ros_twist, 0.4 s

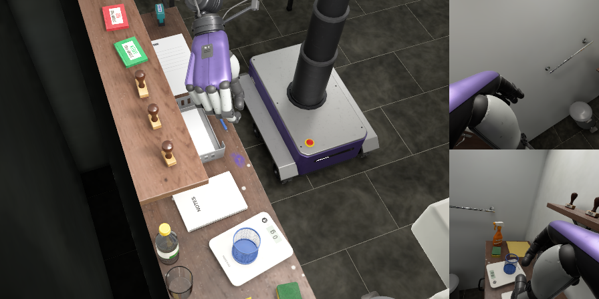R 567 -658 331, 43 23 -87, 80 -53 26, 11, tips 29 53 195, 31 105 198, 11 76 130, -17 70 115, -37 69 104. L 789 -14 667, 0 0 -100, -100 0 0, 168, tips 26 19 216, 37 -182 218, 7 -183 219, -22 -184 213, -49 -181 180. Camera 1342 -1041 1506, -49 22 -85, 36 93 3

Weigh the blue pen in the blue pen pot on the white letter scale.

right_twist: {linear: {x: -0.167, y: 0.010, z: -0.158}, angular: {x: 0.25, y: 0.14, z: -0.59}}
right_gripper: {position: 0.004}
right_thumb: {thumb_x: 0.000, thumb_y: 0.013, thumb_z: 0.001}
right_index: {index_x: 0.000, index_y: 0.000, index_z: 0.000}
right_middle: {middle_x: 0.000, middle_y: 0.000, middle_z: 0.000}
right_ring: {ring_x: 0.000, ring_y: 0.000, ring_z: 0.000}
right_little: {little_x: 0.000, little_y: 0.000, little_z: 0.000}
left_twist: {linear: {x: 0.000, y: 0.000, z: 0.000}, angular: {x: 0.00, y: 0.00, z: 0.00}}
left_gripper: {position: 0.168}
left_thumb: {thumb_x: 0.000, thumb_y: 0.000, thumb_z: 0.000}
left_index: {index_x: 0.000, index_y: 0.000, index_z: 0.000}
left_middle: {middle_x: 0.000, middle_y: 0.000, middle_z: 0.000}
left_ring: {ring_x: 0.000, ring_y: 0.000, ring_z: 0.000}
left_little: {little_x: 0.000, little_y: 0.000, little_z: 0.000}
